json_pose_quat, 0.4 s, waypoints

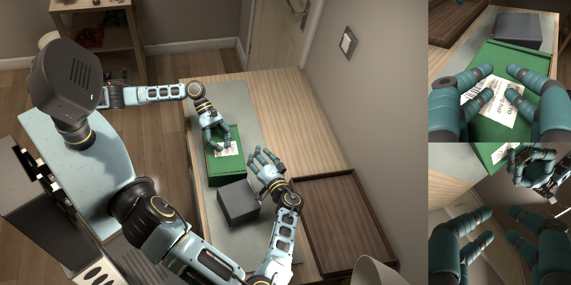R 496 -179 191, 39 89 -23, -70 45 56, 17, tips 18 -16 131, 19 17 132, -19 16 131, -19 -16 131. L 461 -43 120, -14 -86 -49, -98 19 -4, 14, tips 19 15 131, 19 -15 131, -19 -15 131, -19 14 131. Base. Camera -6 -526 1086, 38 43 -82, 77 -64 2
{"right": {"position": [0.496, -0.179, 0.191], "rotation": [0.392, -0.212, 0.756, 0.480], "gripper": 0.017, "thumb": [0.018, -0.016, 0.131], "index": [0.019, 0.017, 0.132], "middle": [-0.019, 0.016, 0.131], "ring": [-0.019, -0.016, 0.131]}, "left": {"position": [0.461, -0.043, 0.120], "rotation": [0.377, 0.542, -0.672, 0.336], "gripper": 0.014, "thumb": [0.019, 0.015, 0.131], "index": [0.019, -0.015, 0.131], "middle": [-0.019, -0.015, 0.131], "ring": [-0.019, 0.014, 0.131]}, "base": [0.000, 0.000, 0.000]}

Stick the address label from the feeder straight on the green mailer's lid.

{"right": {"position": [0.497, -0.179, 0.190], "thumb": [0.018, -0.017, 0.131], "index": [0.019, 0.017, 0.131]}, "left": {"position": [0.452, -0.059, 0.116], "rotation": [0.377, 0.542, -0.671, 0.337], "index": [0.019, -0.016, 0.131], "ring": [-0.019, 0.015, 0.131]}}
